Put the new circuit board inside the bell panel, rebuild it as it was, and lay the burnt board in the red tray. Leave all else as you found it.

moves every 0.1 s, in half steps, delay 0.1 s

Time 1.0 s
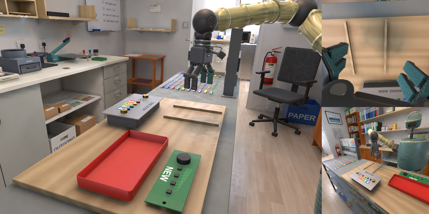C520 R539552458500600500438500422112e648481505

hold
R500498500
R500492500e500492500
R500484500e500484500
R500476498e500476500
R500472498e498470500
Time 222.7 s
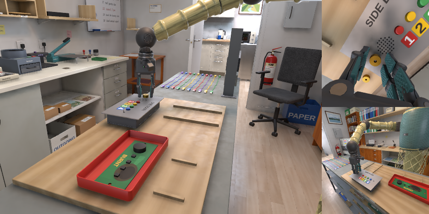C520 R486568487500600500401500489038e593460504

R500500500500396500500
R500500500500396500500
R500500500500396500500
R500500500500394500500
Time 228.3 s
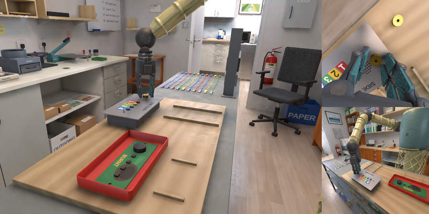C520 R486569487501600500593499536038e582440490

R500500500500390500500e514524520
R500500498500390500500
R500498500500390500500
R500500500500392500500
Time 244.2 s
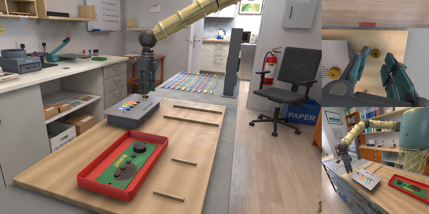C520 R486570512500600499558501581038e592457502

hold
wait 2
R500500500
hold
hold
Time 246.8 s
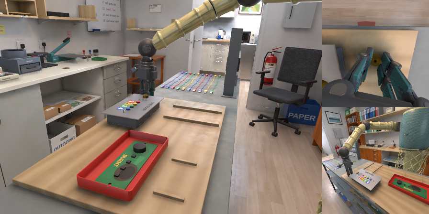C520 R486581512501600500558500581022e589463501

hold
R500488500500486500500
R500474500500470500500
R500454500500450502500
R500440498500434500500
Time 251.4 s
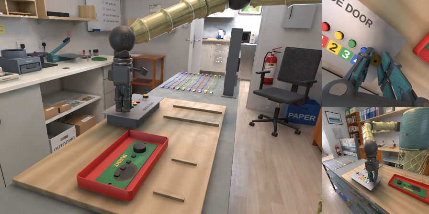C520 R469568440500600499497499400022e572467484

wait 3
R500500500500506500500
R500500500500542500500
R500500498500580500500
R500500498500598500500
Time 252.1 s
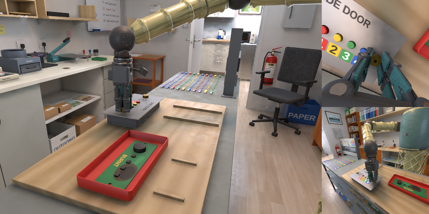C520 R469568440500600499484499401021e572467484

R500500500500600500500e492480491
R500500500500600500500
R500500500500600500500
R500500500500602500500
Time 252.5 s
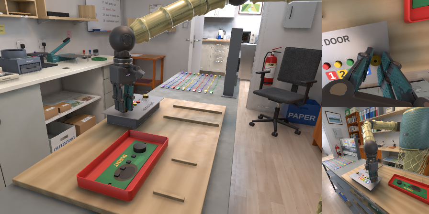C520 R469568440500600500421499438021e571463483

R500500500500604500500
R500500500500606500500
R500500500500606500500
R500500500500606500500
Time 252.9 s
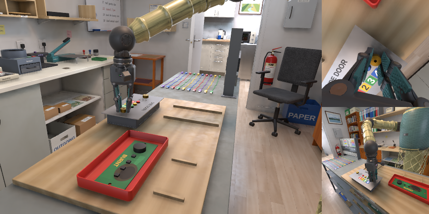C520 R469568440500600500401500511021e570460481

R500500500500606500500
R500500500500606500500
R500500500500606500500e491476485
R500500500500606500500
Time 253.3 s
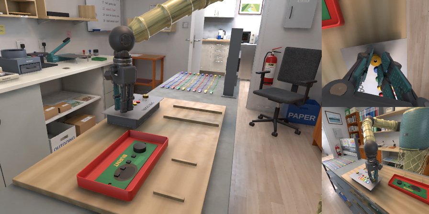C520 R469568440500600500438500578021e569457479

R500500500500606500500
R500500500500606500500
R500500500500604500500
R500500500500606500500e490472480
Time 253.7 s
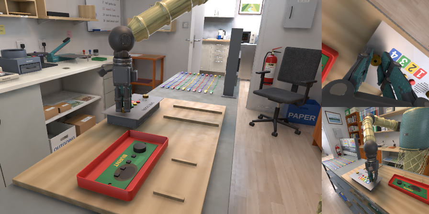C520 R469568440500600500512500599021e567452477

R500500500500606500500
R500500500500606500500
R500500500500606500500
R500500500502606500500
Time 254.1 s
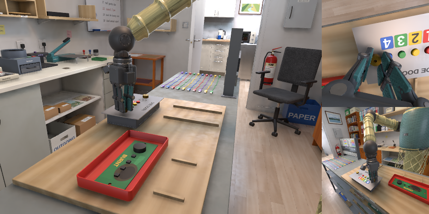C520 R469568440500600499579500561021e565446472

R500500500502606500500e485468466
R500500498500604500500
R500500500500606500500
R500500500500606500500
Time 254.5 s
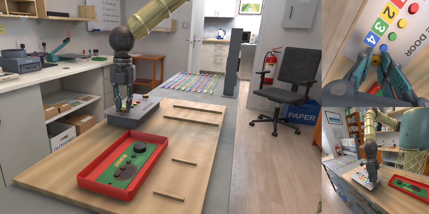C520 R469568440500600499599500487021e563440467

R500500500502604500500
R500500500502574500500e487478466
R500500500500532500500
hold
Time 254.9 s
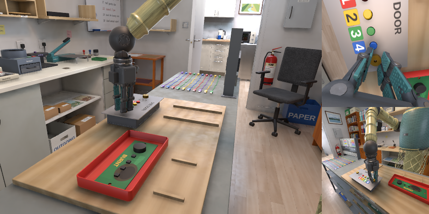C520 R469568440500600500567500425021e560435460

hold
R500496498500500500516
R500492498500492500500
R500492498500454500500
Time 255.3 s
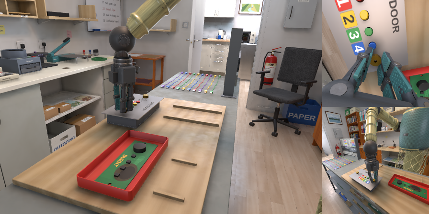C520 R469568440500600499564500423028e560434459

R500498500500414500500
R500502502500396500500
R500500502500390500500e508528529
R500498500500390500500
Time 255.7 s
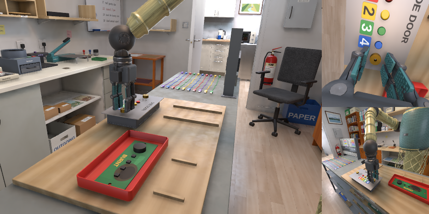C520 R469567440500600499594500467038e562439465

R500500498500390500500
R500500500500390500500
R500502500500390500500
R500500500500392500500
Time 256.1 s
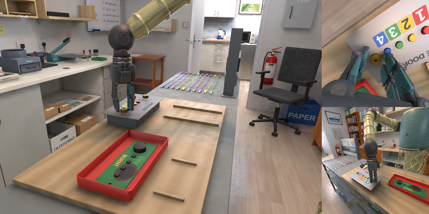C520 R469567440501600500588499547038e565445471

R502500498500394500500
R500498500500396502500
R500500500500396500500
R500500500500396500500e507520513
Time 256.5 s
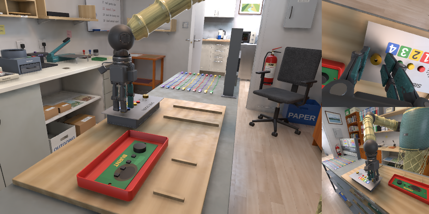C520 R469567440500600500528500596038e567451476

R500500498500396500500
R500500500500396500500
R500500500500396500500
R500500500500396500500
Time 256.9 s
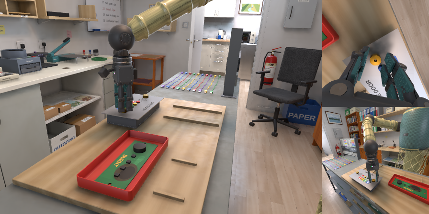C520 R469567440500600500452500588038e568455479

R502500498500396500500
R500500498500396500500
R500500500500396500500
R500502502500396500500
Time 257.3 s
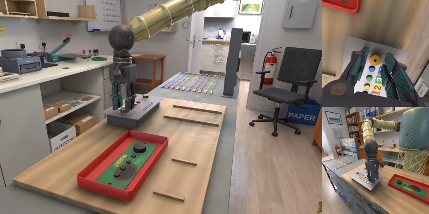C520 R469567440500600500404500528038e570460481

R500500500500396500500
R500498498500396500500
R500500498500394500500
R500500500500396500500
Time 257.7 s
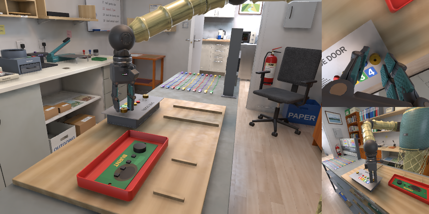C520 R469567440500600500412500453038e571463483

R500500500500396500500
R500498500500396500500
R500500500500396500500
R502500500500402500500
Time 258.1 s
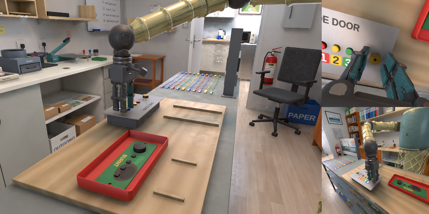C520 R469567440500600499471499404038e572467484

R500502498500438500500
R500504498
hold
hold
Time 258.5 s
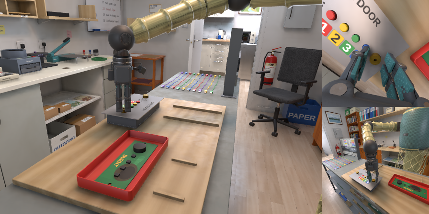C520 R469567440500600499518499402038e572468484

hold
R500500500500500502483
R500500500502506502500
R500500500502542500500
R499500496500582500497
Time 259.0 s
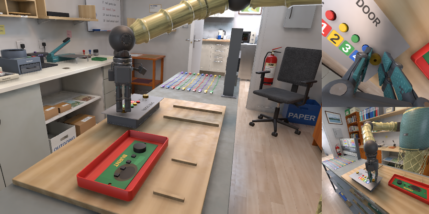C520 R469568440500600500516500401022e572468485

R498498498500602500500
R498498498500606500500e483446477
R498500498500606500500
R498498498500606500500
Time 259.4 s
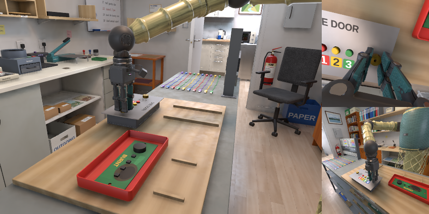C520 R469568440500600500450500413022e570463482

R500498498500604502500e494478491
R500498498500604502500
R500498498500606500500
R497498496500606500500e491476483
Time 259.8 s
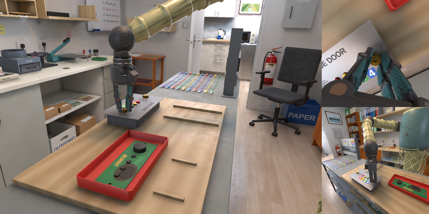C520 R469568440500600500403500474021e569457480

R498498498500604500500
R498498498500604502500
R500498498500604502500
R500498498500604500500
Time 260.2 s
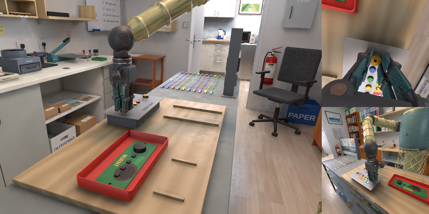C520 R469568440501600500414501550021e567453477

R498498498500606500500e490470478
R498498498500608500500
R499498496500608502500
R500498498500608502500
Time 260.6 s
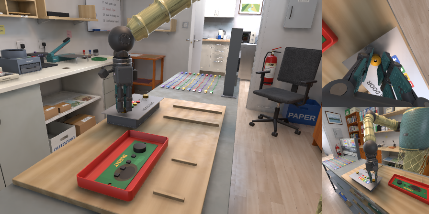C520 R469568440501600500475501597021e565447473

R500498498500608500500
R500498498500600500500
R499498496500594500500
R499498496500598500500
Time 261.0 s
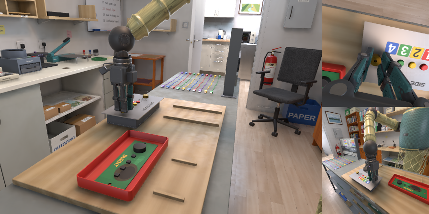C520 R469568440500600499551500586021e563442468

R499498496500606500500
R499498496500608500500
R499498496500610500500
R499498496500610500500
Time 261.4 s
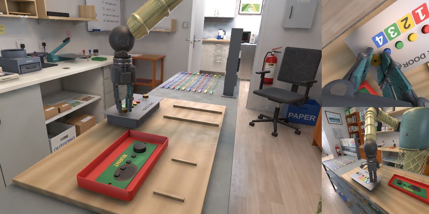C520 R469568440500600499597500526021e561437462

R497498496500610500500e485470452
R497498496500610500500
R497498496500606500500
R497498496500568500500
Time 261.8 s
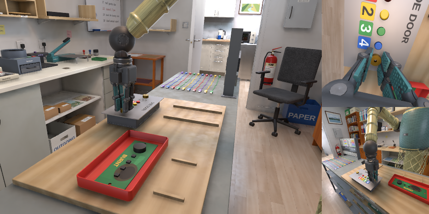C520 R469568440500600499585499447021e558431453

R498498498500526500500
hold
hold
R500496498500498502517
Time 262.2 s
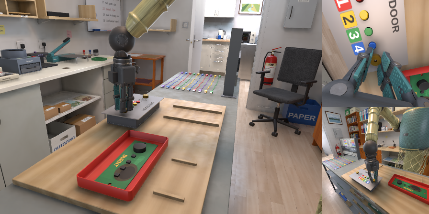C520 R469568440500600499564499423021e557429449

R500494500500492502500e505502515
R502496500500454500500e519526559
R502500502500412500500
R501500504500392500500
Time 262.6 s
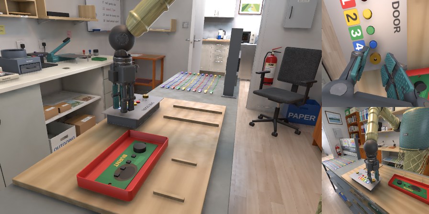C520 R469567440500600500574500433039e559431454

R500498500500390500500
R499498496500392500500
R500500498500392500500
R500502502500390500500
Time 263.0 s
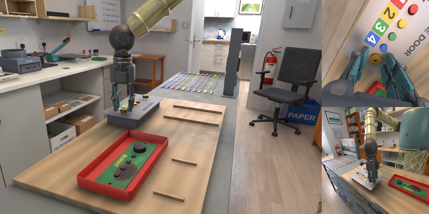C520 R469567440500600500600500508038e562438465

R500502502500390500500
R500500500500390500500
R500500498500390500500
R502500500500394500500
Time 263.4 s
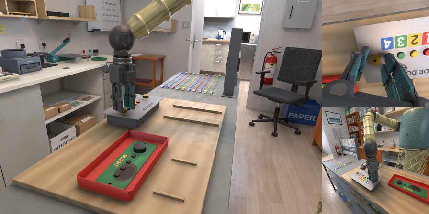C520 R469567440500600500562500578039e565446472

R500500500500396500500e507520515
R500500498500396500500
R500500498500394500500
R500500500500394500500
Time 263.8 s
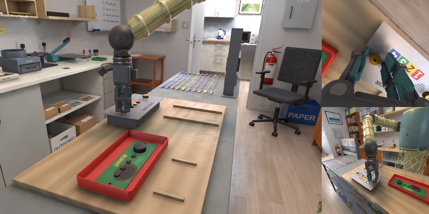C520 R469567440501600500488500599039e567451476

R500500500500396500500
R502500500500396500500
R500498498500396500500
R500500498500396500500
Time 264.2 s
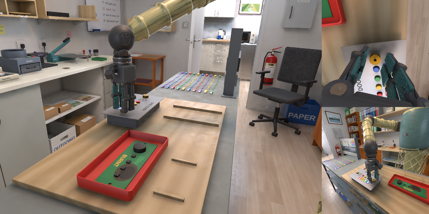C520 R469567440500600500421500561038e569456480

R500500500500396500500
R500500500500396500500
R502500500500396500500
R500500500500394500500e503508504
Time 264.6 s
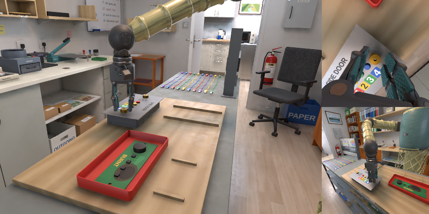C520 R469567440500600500401500488038e570460482

R500500500500394500500
R500500498500396500500
R500500498500396500500
R500498500500396500500
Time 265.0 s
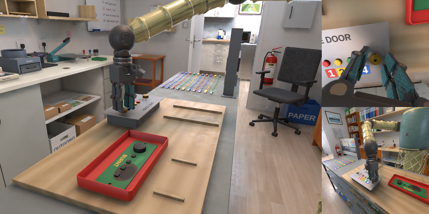C520 R469567440500600500438500421038e571463483

R500500500500396500500
R500500498500406500500
R500502498500442500500
R500504500
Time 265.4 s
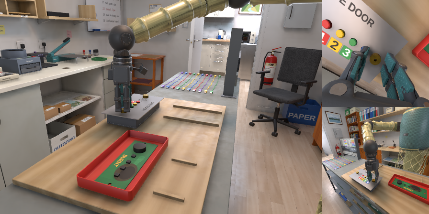C520 R469567440500600499509499400038e572466484

hold
hold
R500500500500500500482
hold
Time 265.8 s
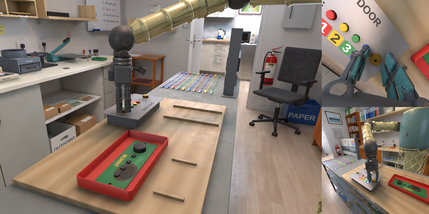C520 R469568440500600499518499402039e572467484

R500500500502508500500
R500500498502544502500
R500500498500582502497e490474490
R498500498500600500500e488458482
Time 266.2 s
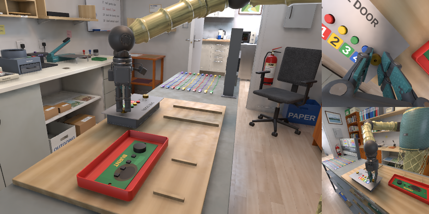C520 R469568440500600500504500400022e572466484

R498500500500606500500
R500500500500606500500e491474487
R500498500500604500500
R500498500500604500500
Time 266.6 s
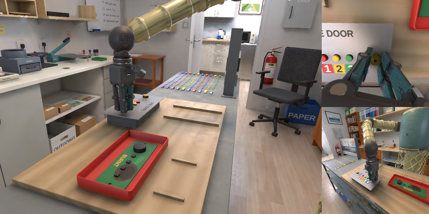C520 R469568440501600500433500425022e569459481

R500498498500604500500
R500500498500604500500
R500500500500606500500e491472483
R500500500500606500500
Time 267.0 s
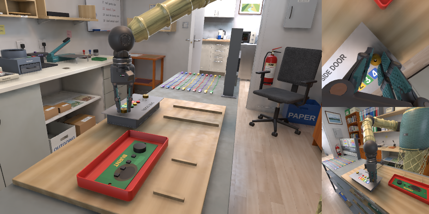C520 R469568440501600500400501493022e568456479

R500498500502604500500
R500498500502604500500
R500498500500606500500
R500498500500606500500
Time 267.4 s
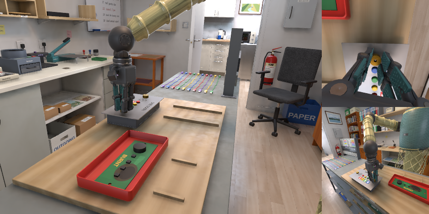C520 R469568440501600500425501566022e566450475

R500500500500606500500e489470476
R500500500500606500500
R500498500500600500500
R500498500502594500500e495484487
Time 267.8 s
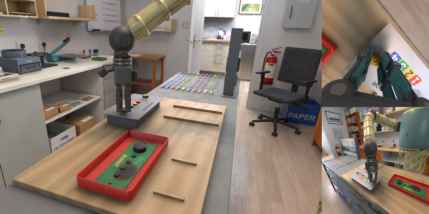C520 R469568440500600499495501600022e564444471

R500498500502598500500
R500498500500606500500
R500498500500610500500e485468462
R500500498500610500500
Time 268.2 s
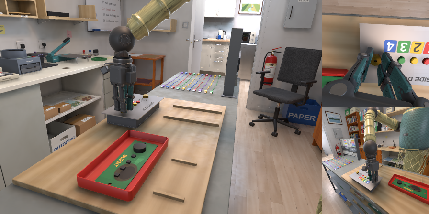C520 R469568440500600499564501577022e563440467

R500498498502610500500
R500498498502608500500
R500498500500610500500e482470450
R500498500500610500500
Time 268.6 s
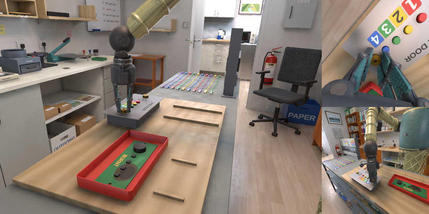C520 R469568440500600499600500505022e560434458

R500498500500608500500
R500498500500604500500
R498498500502570500500
hold
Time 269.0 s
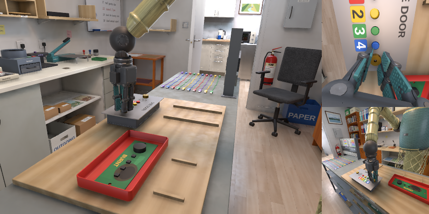C520 R469568440499600499573500431021e557428448

hold
R500498500500500500500
hold
R500498500500498500516
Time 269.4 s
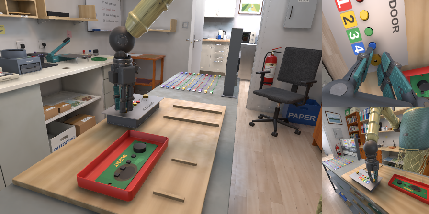C520 R469568440500600500564500423021e556428446

R500496500
R502494500500494500500e505500513
R502498500500458500500e517522558
R500500500500416500500
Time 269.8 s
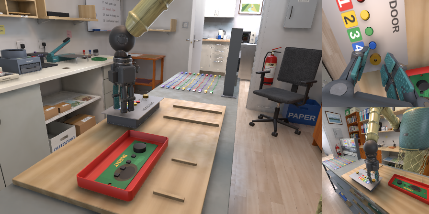C520 R469568440500600500566500424038e556428447

R500502502500396500500
R500500500500392500500
R501500496500390500500
R500498498500390500500
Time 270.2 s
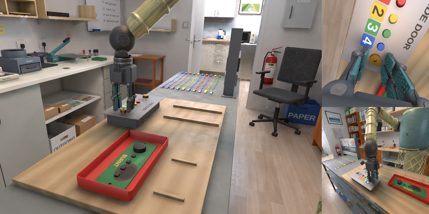C520 R469568440500600500599500485038e561435460

R500500502500390500500
R500500502500392500500
R500500498500392500500
R500500498500392500500
